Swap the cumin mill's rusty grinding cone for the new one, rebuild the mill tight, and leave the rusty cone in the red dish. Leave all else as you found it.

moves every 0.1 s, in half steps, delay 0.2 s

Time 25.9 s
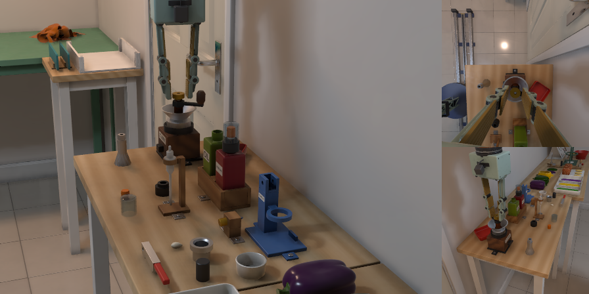C521 R475615651500600500600500506039e407461583

R500500500500582500500
R500502500500584500500
R500500500500584500500
R500500500500584500500
R500500500500582500500
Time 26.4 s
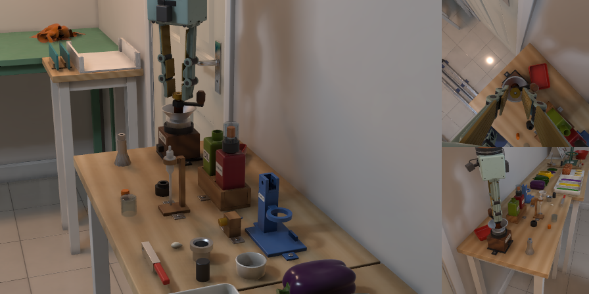C521 R475615651500600500580500440039e407461583

R499500502500582500500
R499500502500584500500
R500500500500584500500
R501502498500584500500
R500502500502584501500
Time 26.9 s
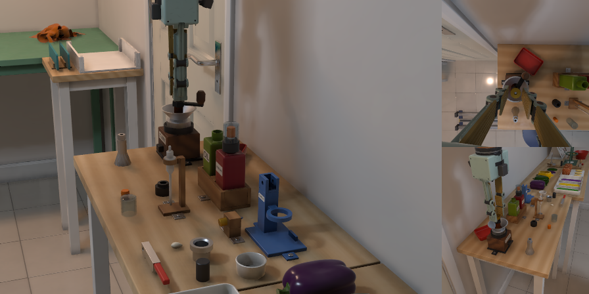C521 R474615651500600500515500401039e407461583

R500500500502582501500
R500500500500582500500
R500500500500584500500
R500502500500578500500
R500500500500552500500
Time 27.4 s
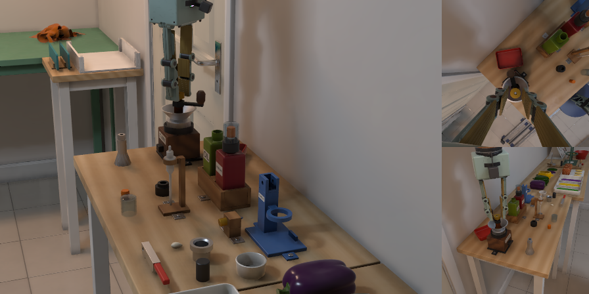C521 R475615651500600500442500419039e407461583

R500500500500526500461
hold
hold
hold
hold
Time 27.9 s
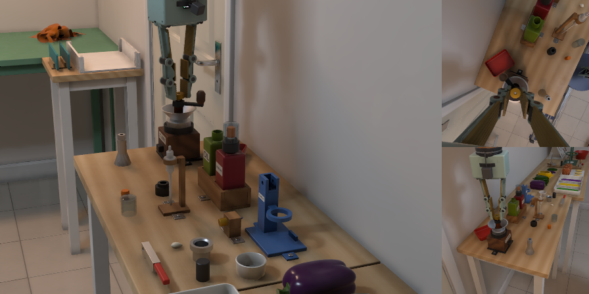C521 R474615651500600500418500443027e407461583

hold
R500500500500492500500
R500500500500462500500
R500500500500434500500
R500500500500420500500
R500500500500418500500
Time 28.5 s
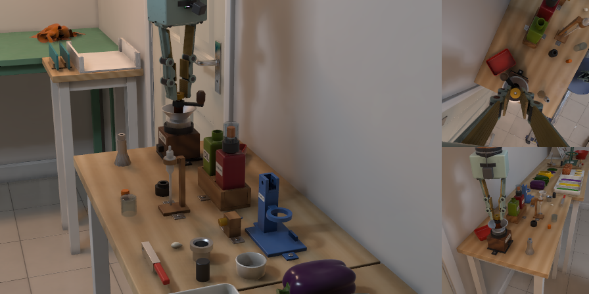C521 R474615651500600500425500433027e407461583

R500500500500418500500
R500500500500420500500
R500500500500418500500
R500498500500418500500
R500498500500418500500
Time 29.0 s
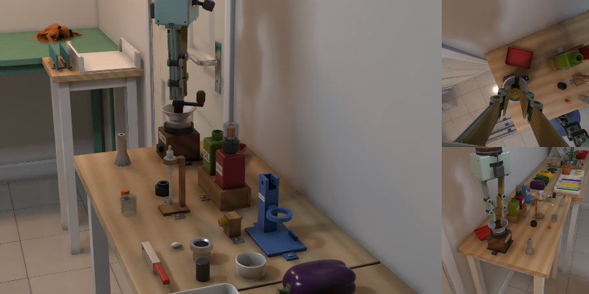C521 R475615651500600500491500400027e407461583

R500498500500418500500
R500498500500418500500
R500498500500420500500
R500498500500420500500
R500498500500418500500
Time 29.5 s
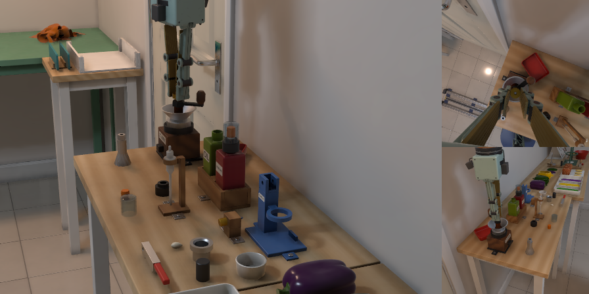C521 R475615651500600500562500422027e407461583

R500498500500418500500
R500498500500418500500
R500498500500418500500
R500498500500418500500
R500498500500418500500
